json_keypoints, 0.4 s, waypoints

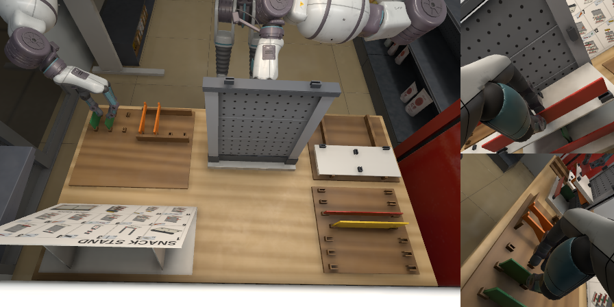R 571 -483 943, 26 4 -96, -2 100 3, 15, tips 21 40 153, 30 75 155, 6 76 154. L 586 22 1052, 18 1 -98, -98 -1 -18, 0, tips 22 -48 153, 29 -67 154, 6 -68 154. Base. Camera 1081 -80 1639, -46 3 -89, -1 100 4
{"right": {"points": [539.5, -487.8, 1058.3, 571.2, -501.0, 942.0, 570.7, -465.9, 943.1], "thumb": [21.3, 40.2, 153.4], "index": [29.6, 75.4, 154.7], "middle": [5.6, 76.1, 154.3]}, "left": {"points": [564.4, 21.7, 1170.2, 576.7, 22.4, 1050.4, 596.3, 22.5, 1054.1], "thumb": [21.6, -48.1, 152.6], "index": [29.5, -66.8, 154.3], "middle": [5.6, -67.8, 153.9]}, "base": [0.0, 0.0, 0.000]}

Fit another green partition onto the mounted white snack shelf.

{"right": {"points": [539.1, -487.8, 1047.9, 570.8, -501.1, 931.6, 570.3, -465.9, 932.7], "thumb": [21.4, 40.0, 153.5], "index": [29.5, 76.3, 154.4], "middle": [5.6, 75.9, 154.6]}, "left": {"points": [565.5, 20.6, 1162.2, 577.8, 21.3, 1042.4, 597.5, 21.5, 1046.1], "thumb": [23.7, -65.7, 146.0], "index": [29.1, -55.3, 149.6], "middle": [6.5, -63.0, 151.1]}, "base": [0.0, 0.1, 0.000]}
